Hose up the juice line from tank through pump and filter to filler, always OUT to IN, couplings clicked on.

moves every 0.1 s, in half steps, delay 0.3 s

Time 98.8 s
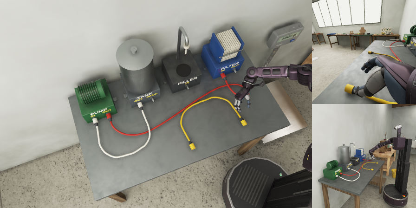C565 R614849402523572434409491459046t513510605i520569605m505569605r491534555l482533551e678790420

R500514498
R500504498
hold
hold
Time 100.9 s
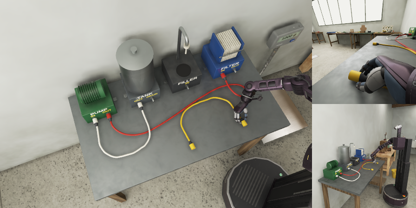C565 R616868392522572434409491459023t513521605i520558606m506555605r491534556l482533550e676800414

R500436498t501513497i499493498m500495497r500500498l500500498
R500434498t501515496i499492498m500495496l501500498
R500438498t501515496m500494497r500500497e520462524
R498454498t502517495i499492498m499493497l501500498
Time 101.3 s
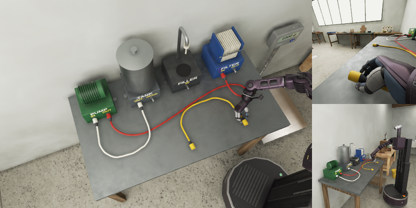C565 R617859392523572435409491459020t513522604i520556605m505552605r491534556l482533550e680795418

R498470498t502519494i499490497m499491496r500500498
R500486498t502522492i498488496m499490495r500500498l500500498
R500494498t502519494i498489497m500491496r500500498l500500498
Rt502518494i498490497r500500498
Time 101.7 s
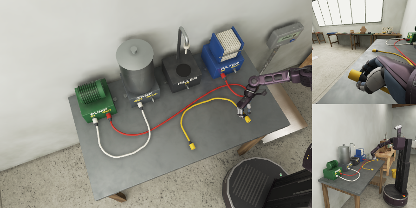C565 R617849392523572434409492459017t513524604i520556605m505551605r492534553l483533547e684789421

Rr500500498l500500498
Rr500500498
R501494496506498501500
R501488496511492504500r500501498l500501498
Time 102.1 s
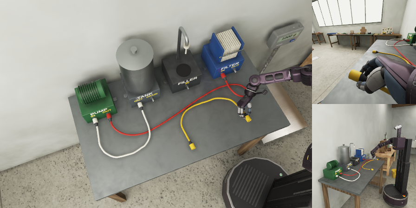C565 R617849392523572434409491459017t512524604i520555605m505551605r492534550l482533545e684789421

R500478498519486508500
R498470500524478511500
R500464500532472514500
R502464502536466515500
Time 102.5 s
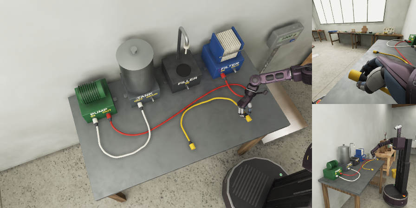C565 R617846392524579443413492452017t512524604i520555605m505551605r492534548l482534543e684786423

R503466505538464515500t503520493i499489497r500501499l500501500
R503468507538462515500t503523491i499488496m499490495
R504472511536460513500t503521493i499489497m499491496e492464509
R505476515536458513500t503522492i498487496m500490495r500501499
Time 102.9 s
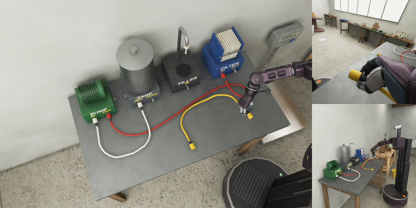C565 R617840394525591468426497433017t512524604i520555605m505551605r492535548l482534543e684779425

R507482518534458512500t502520493i498488496m500491496
R507486520534458512500t502518494i498489497m500492497
R508490524533456510500
R509494526533456508500
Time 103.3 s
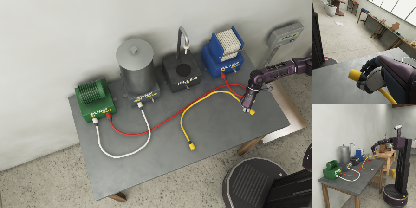C565 R618836398520598500448511415017t513524604i520556605m505551605r492536547l482535543e682773427

R509496526531454508500
R509500528531454508500
R509504530530454505500
R508506532530452505500e502488502
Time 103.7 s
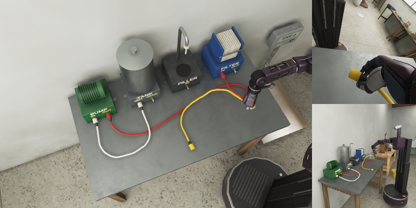C565 R620834406507595531479531407017t513524604i519556605m505551605r492536547l482535543e681770427

R510506534530452503500e499476504
R510510536528452503500e501476504
R509512538528452501500
R509514538529452499500
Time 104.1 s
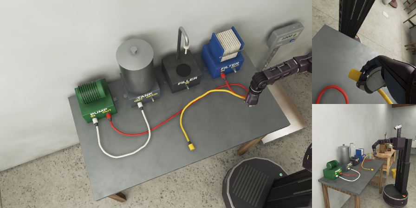C565 R621835413492588548505548413017t513524604i519556605m505551605r492536547l482535543e681768428

R509516540527452499500
R509518540527450497500
R507520542527452497500t500518494
R507520542525452494500t500521493i499487496m500491496
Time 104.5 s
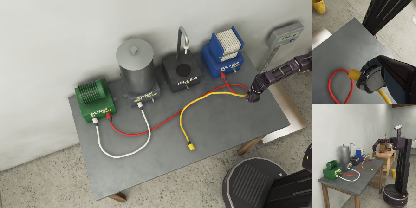C565 R622838422472577558533564431017t513524604i519556605m505551605r492536546l482535543e683766428

R507522542526450493500t500518494i499489496m500492496
R507524542526450493500t501521493i499487496m500491496
R504524543526450493500t502523491i498486496m500489495
R502524543526452491500t502526489i498485495m500488494
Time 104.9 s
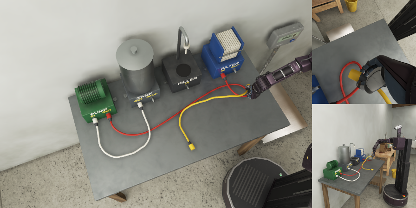C565 R623843433452566557558573464017t512524604i520556605m505551605r492536546l482535543e684767428

R503524541526452489500
R503526541526452489500m499488494
R501526541525454488500
R499526540523456488500
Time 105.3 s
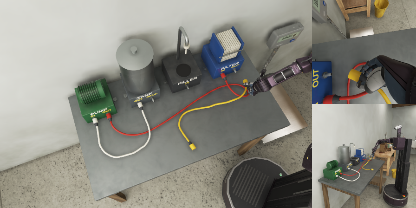C565 R622848442437560549569572501016t513524604i520555605m506551605r492536546l482535543e686769428

R493532548516470491500
R490540553509484496500
R490534545
R493522529502498500500
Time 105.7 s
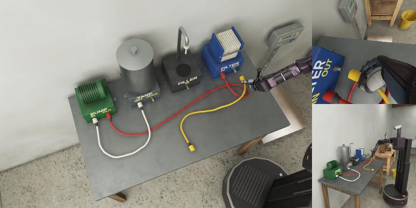C565 R621855452429559540570565529016t512525604i520555605m506551605r492536546l482535543e685771427

R496510513
Rt502522492i498487496m499489495
Rt501517494i499489496m499492496
hold
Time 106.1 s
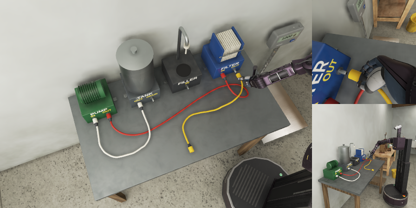C565 R620860458429558539570564531016t512525604i520555605m506551605r492536546l482535543e682775426

hold
R500498498
R498496500498498498500
R493496503498494498500
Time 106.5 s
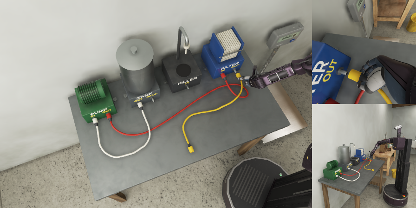C565 R620860457429558539570565531017t512524604i520555605m505551605r492536546l482535543e681775426

R493496503498496500500
R495498505
R497498508
R497498508
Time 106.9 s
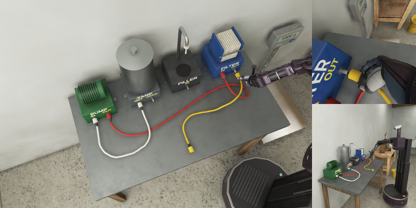C565 R619859458428559537570564532017t512524604i520555605m505551605r492536546l482535543e681774426

R496498509
R496498509
R497498508
R497498508
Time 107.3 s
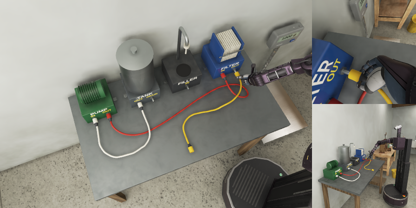C565 R618859461428559537570565532017t512524604i520555605m505551605r492536546l482535543e680774426

R497498506
Rt503518494m500493497
Rt503520493i498488496m500492496
Rt504523492i498487496m500490496
